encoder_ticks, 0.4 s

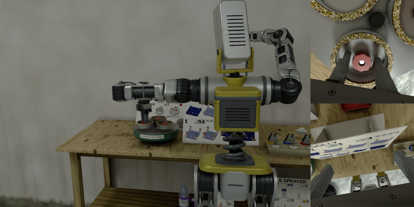R joints 137 5 -125 65 -37 90 -136, 478 -42 382, 1 0 -100, 0 -100 0, 110. L joints 49 87 -54 101 87 -86 -44, 367 470 118, 0 0 -100, -84 -54 0, 40. Torso joints 449. Base. Camera -1278 116 594, 96 17 -21, 17 -99 -3
3607,2109,625,2783,1628,3073,501,110,2609,3032,1433,3195,3036,1072,1552,40,449,0,0,2048

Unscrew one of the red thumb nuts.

3607,2109,625,2783,1628,3073,501,110,2596,3032,1447,3195,3035,1071,967,40,449,0,0,2048
